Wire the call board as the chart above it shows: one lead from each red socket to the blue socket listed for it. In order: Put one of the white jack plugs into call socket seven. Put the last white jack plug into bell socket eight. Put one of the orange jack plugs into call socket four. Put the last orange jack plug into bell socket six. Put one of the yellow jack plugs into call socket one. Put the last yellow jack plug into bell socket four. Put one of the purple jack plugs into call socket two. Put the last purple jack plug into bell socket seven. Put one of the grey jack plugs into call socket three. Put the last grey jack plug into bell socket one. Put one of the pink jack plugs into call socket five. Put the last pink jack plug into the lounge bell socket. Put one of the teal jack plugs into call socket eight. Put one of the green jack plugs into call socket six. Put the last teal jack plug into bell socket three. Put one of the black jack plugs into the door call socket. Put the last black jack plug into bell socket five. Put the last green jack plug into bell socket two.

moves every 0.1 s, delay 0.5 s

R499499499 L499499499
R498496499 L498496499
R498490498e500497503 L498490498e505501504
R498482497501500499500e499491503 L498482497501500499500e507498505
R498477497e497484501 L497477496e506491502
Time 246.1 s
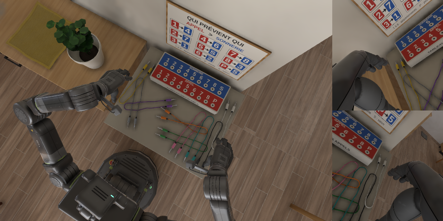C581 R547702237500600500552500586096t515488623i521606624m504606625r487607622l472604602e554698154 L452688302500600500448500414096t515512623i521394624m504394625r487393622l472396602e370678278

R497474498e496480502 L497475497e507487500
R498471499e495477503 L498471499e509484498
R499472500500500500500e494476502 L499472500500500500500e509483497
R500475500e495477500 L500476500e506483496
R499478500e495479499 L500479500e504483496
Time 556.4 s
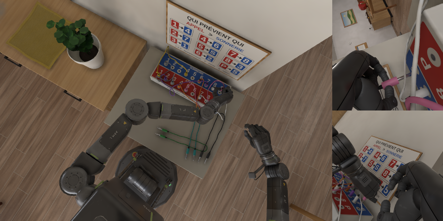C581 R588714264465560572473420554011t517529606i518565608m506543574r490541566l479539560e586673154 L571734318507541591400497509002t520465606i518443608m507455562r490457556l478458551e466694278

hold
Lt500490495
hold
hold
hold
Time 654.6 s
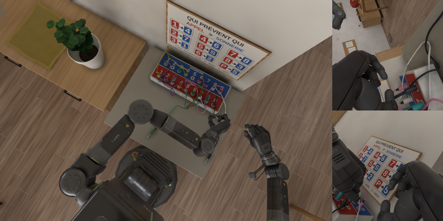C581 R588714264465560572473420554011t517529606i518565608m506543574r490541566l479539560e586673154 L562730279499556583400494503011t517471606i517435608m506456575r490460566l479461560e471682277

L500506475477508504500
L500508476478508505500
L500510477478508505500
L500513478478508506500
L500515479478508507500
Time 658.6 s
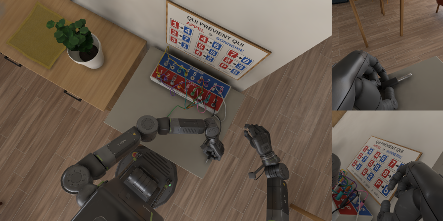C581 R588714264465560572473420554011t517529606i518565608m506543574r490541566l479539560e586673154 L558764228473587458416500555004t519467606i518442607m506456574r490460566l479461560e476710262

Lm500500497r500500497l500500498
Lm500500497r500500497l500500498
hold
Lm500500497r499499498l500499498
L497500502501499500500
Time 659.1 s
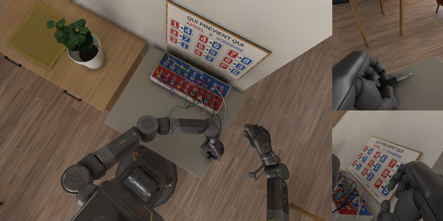C581 R588714264465560572473420554011t517529606i518565608m506543574r490541566l479539560e586673154 L558764228473587458416501555000t519465605i519443606m506456570r490460562l479461556e476710262

L496492505504497498500e492493514
L495481509507495496500t502478486i505522485m500499499r500498499l500499499e486486525
L494471514510494494500t502480488i505520487
L493468519512493493500t501484491i503517490m500499498r500499499l500499499
L492466524513492493500t501489494i502513493m500499498r500499498l500499499
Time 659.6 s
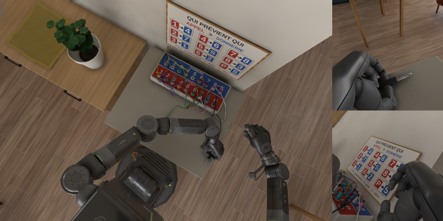C581 R588714264465560572473420554011t517529606i518565608m506543574r490541566l479539560e586673154 L558764228473587458416501555000t519464605i519443606m506456564r490460557l479460552e476710262

L491467527514491493500t502488493i503514492m500499499r500499499
L490470530515491493500t502485491i501516490
L490472532515491494500t504482489i500517488m500500501
L490474534515491495500t504480487i504520486l500500501
L491476534515492495500t504478486i505521485e485471512
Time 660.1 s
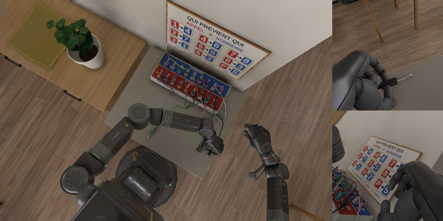C581 R588714264465560572473420554011t517529606i518565608m506543574r490541566l479539560e586673154 L556753236485595471411500546001t518464605i519442607m506455562r490458556l478459551e468702275

L490478535516492495500i505521484
L490479536517491496500
L490481537517491496500t503480487i504520486
L491482537516491497500t504478486i505521485
L490484537516491498500t503480488i504519487
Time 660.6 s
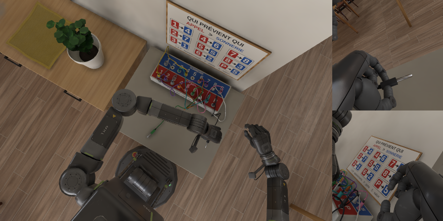C581 R588714264465560572473420554011t517529606i518565608m506543574r490541566l479539560e586673154 L552738254499600497405500530001t518465605i519443607m506454562r490457555l478458550e456686287

L490484538517491498500t503484491i503516490m500500499r499499499l500500499
L491485539517491498500t502488494i502512493
L491486538517492499500t502490495i502510494e495488501
L491488538517492500500i500511494e498489500
L491488539517491500500m500500501r500500501e498492500
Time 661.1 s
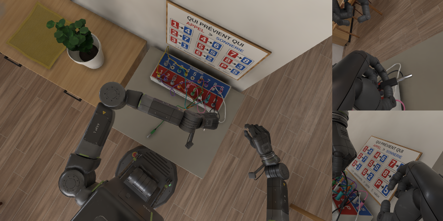C581 R588714264465560572473420554011t517529606i518565608m506543574r490541566l479539560e586673154 L547728275504596528401500514001t518465605i519443607m506454562r490457555l478458551e448675291

L491489540517491501500e501494499
L491490540517491501500
L491491541517491502500
L491492540517491502500l501500501
L491493541517491503500
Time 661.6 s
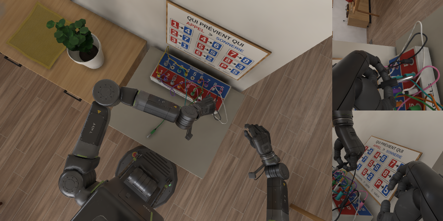C581 R588714264465560572473420554011t517529606i518565608m506543574r490541566l479539560e586673154 L542721297498583556400500498002t518465605i519443607m506454561r489457555l477458550e444668292

L491495539516491503500t501487494i503513493
L493496535514493503500t501485493i503515492e511500496
L493498530512494503500t501487494i503513493
L494500523509495502500t501488495i502512494
L495504515507496502500t502487494i503512493
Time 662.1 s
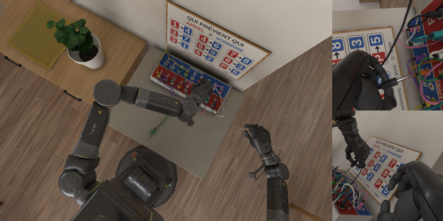C581 R588714264465560572473420554011t517529606i518565608m506543574r490541566l479539560e586673154 L537715320484561578402500480002t518465605i518443607m506454562r490457556l478458550e445667291

L498501508t502488494
hold
hold
L499504499501500496500
L500510499502500493500
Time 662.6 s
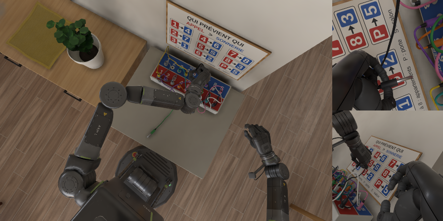C581 R588714264465560572473420554011t517529606i518565608m506543574r490541566l479539560e586673154 L534714336471542586405499468002t517465606i518443608m506454562r490457556l478458551e449668290

L499519499501500495500
L499525500500500497500
L499528500
L499528500e507515497
L499523499
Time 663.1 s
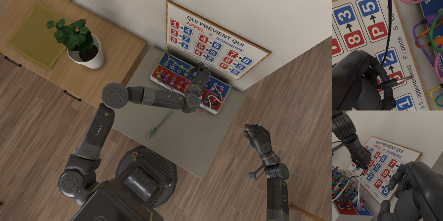C581 R588714264465560572473420554011t517529606i518565608m506543574r490541566l479539560e586673154 L534716337471540587405503468002t517465606i518443608m506454562r490457556l478458551e450669290

L499517499
L498508500
L498502500
hold
hold
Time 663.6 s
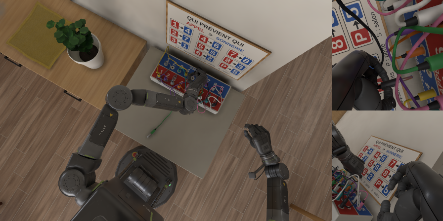C581 R588714264465560572473420554011t517529606i518565608m506543574r490541566l479539560e586673154 L534730337473541587406507468002t517465606i518443608m506454562r490457556l478458551e451678289

L499500500
L499502501
L499503500
L499504500
L498506499
L498507499
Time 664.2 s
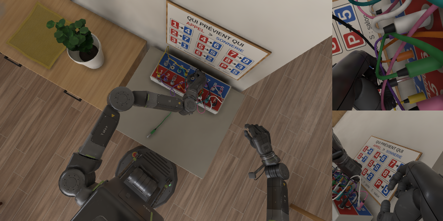C581 R588714264465560572473420554011t517529606i518565608m506543574r490541566l479539560e586673154 L534734337473541587406507468002t517465606i518443608m506454562r490457556l478458551e452681289

L498504500501500500500
Lt502485492i503514491
L497501500t503483491i504517490
L497501500500500500500t503480489i504519488
Lt504477486i505521485
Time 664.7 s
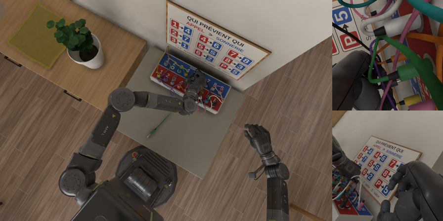C581 R588714264465560572473420554011t517529606i518565608m506543574r490541566l479539560e586673154 L534736337473541587406507468002t517465606i518443608m506454562r490457556l478458551e453682289

L498503500t504475484i505523483
L498505500
L498505500
Li505524482
hold
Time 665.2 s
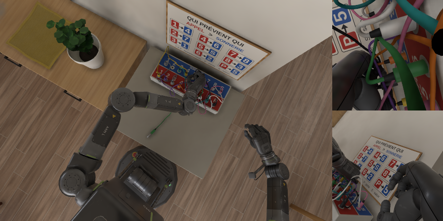C581 R588714264465560572473420554011t517529606i518565608m506543574r490541566l479539560e586673154 L534737337473541587406508467001t517465606i518443608m506454562r490457556l478458551e453683289

hold
L497503500
L497504500
L497507500
L496510500
